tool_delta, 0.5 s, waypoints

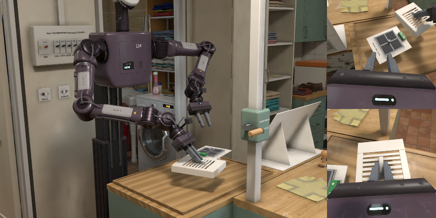R 135 525 1552, 63 71 -33, -47 0 -88, 11. L 197 453 1866, 27 71 -66, -93 0 -38, 29. Base. Camera 648, 0 20 98, 100 2 0

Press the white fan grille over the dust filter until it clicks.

R535442467549500451489 L500500500 B500500500
